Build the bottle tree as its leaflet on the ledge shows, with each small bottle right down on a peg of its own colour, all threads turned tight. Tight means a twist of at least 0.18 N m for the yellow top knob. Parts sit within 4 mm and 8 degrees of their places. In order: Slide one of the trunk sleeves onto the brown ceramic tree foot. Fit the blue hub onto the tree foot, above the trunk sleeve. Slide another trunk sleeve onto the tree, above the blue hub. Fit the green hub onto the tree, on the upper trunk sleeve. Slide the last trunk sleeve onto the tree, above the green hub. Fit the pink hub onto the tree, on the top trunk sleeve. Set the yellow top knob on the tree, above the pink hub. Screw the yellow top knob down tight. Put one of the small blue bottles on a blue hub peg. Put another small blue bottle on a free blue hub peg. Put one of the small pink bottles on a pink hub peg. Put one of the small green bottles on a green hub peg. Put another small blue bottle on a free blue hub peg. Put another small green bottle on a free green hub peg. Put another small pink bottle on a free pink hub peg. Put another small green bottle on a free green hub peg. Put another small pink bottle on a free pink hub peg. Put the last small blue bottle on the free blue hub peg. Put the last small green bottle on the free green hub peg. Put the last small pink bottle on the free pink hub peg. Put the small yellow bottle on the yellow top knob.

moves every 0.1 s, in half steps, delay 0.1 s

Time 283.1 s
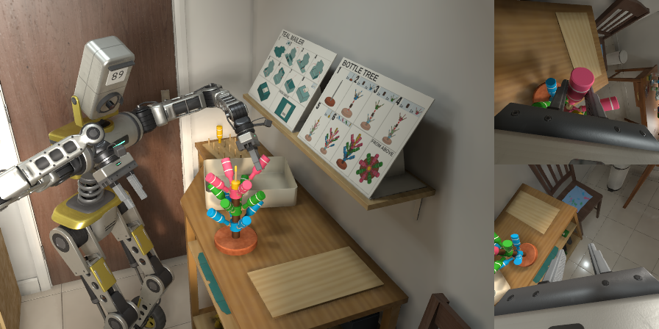C528 R426665512555579473456500410043e342644485 L512684593538578450479454414031e466650688

L483522492500500500512
L492510497
hold
hold
L500498502
L495490508
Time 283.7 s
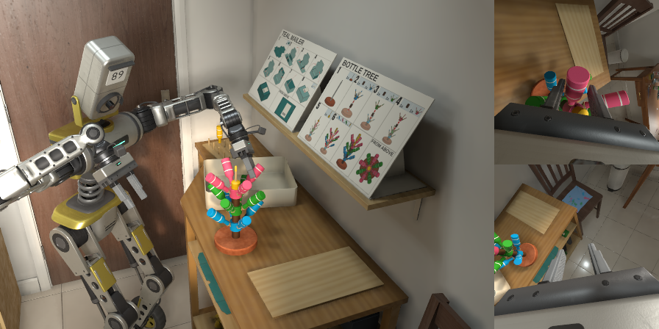C528 R426665512555579473456500410043e342644485 L508689591538578450479454414043e467652688

L489478513
L482462524
L477452532498500500505
L476462540498498502500
L478482546498496504500
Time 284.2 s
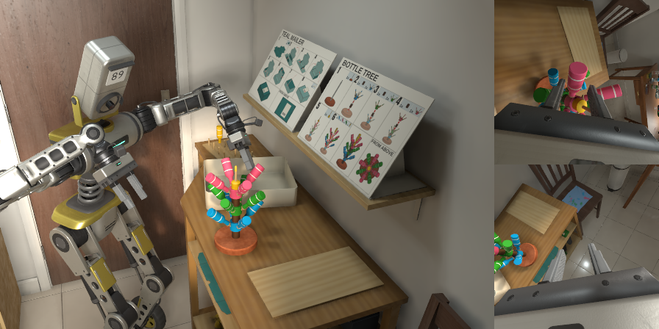C528 R426665512555579473456500410043e342644485 L503681597538577449479453414048e463650695

L476504566498494504500
L472518586498492504500
L471526598498492502500
L472532602500494502500
L472534604504494502500
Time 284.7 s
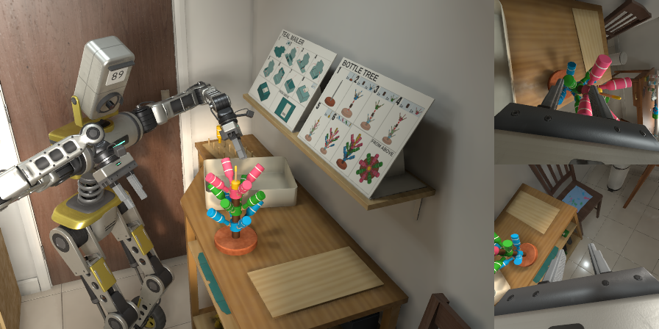C528 R426665512555579473456500410043e342644485 L497683616539577450485451414048e451656710

L472534604504492500500
L474532604504492500500e403540553
L476532606504492500500e400546543
L476530606506492501500e401546533
L476530606506492501500e399542523
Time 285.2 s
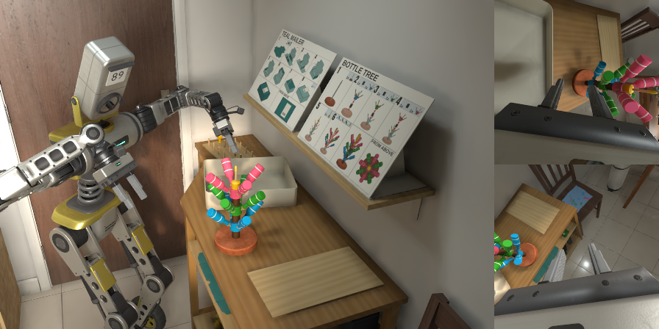C528 R426665512555579473456500410043e342644485 L489693647543578455492454412048e420670728

L478530606506492501500e398536517
L478528606506490499500e405530505
L480526609508490499500e410530500
L480526609508490499500e420526493
L480526609508490499500e427522489
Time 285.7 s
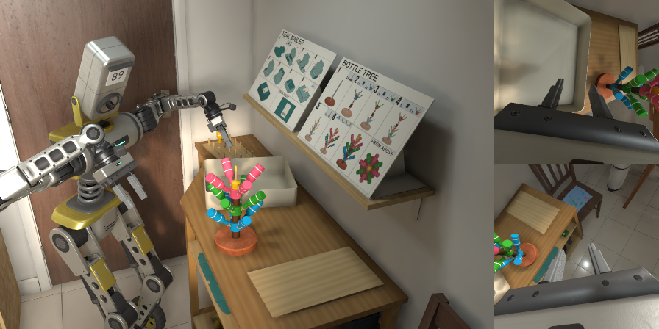C528 R426665512555579473456500410043e342644485 L483700677547580463499459409048e395678729

L480524611508490499500e431516488
L480524611508488499500e437512486
L480524611508488497500e447510485
L480522611510488497500e455510486
L482520611512488497500e467510487
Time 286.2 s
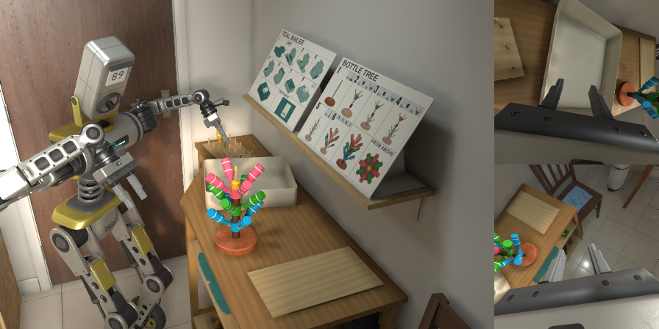C528 R426665512555579473456500410043e342645485 L478707707552581474507465406048e379682725

L482520611512488497500e475506490
L482522611510488497500e477508490
L479520613513486495500e481508490
L479520613514484495500e489506493
L479522613514484495500e492506495
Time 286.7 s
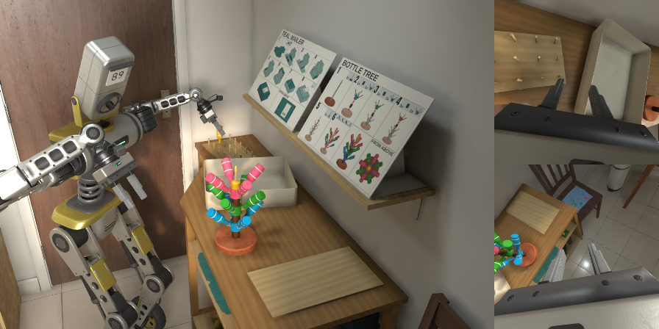C528 R426665512555579473456500410043e342644485 L472712737557582490518475405048e373684723

L482522611514484495500e498506498
L479522613517482494500e500508498
L477524612517482494500e502512496
L476528610519480492500e504516496
L476530608521478492500e505518494
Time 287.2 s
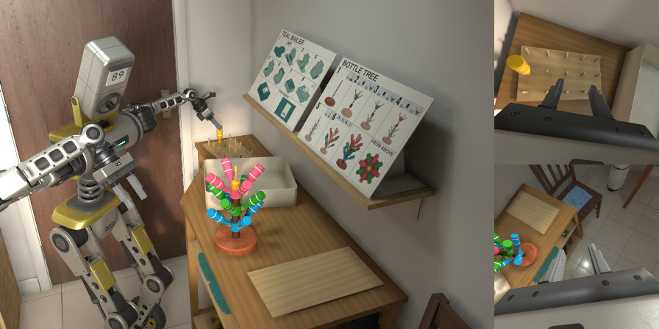C528 R426665512555579473456500410043e342644485 L467719768561578510532487406048e374687722

L475534600521478492500
L476534586519480492500
L480528562515484493500
L489518537511490495500
L495508516
